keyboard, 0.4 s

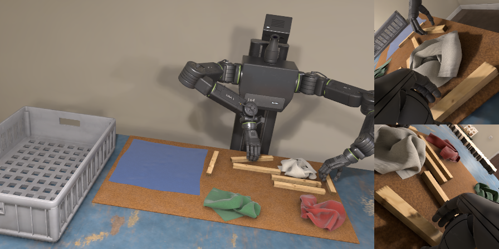R 368 786 1456, 0 100 0, 25 0 -97, 40, tips 13 13 105, 18 66 105, 3 66 105, -10 67 102, -23 68 92. L 668 787 1332, 0 100 0, 99 0 -11, 40, tips 13 -13 105, 18 -66 105, 3 -66 105, -10 -66 102, -23 -68 92. Base. Camera 807, 4 41 91, 99 -10 0

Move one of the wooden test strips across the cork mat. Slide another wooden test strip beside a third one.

R> x10 thumb 0 6 1 index 0 -5 0 middle 0 -4 0 ring 0 -5 0 little 0 -5 0 L> x10 thumb 0 -5 1 index 0 5 0 middle 0 4 0 ring 0 5 0 little 0 5 0
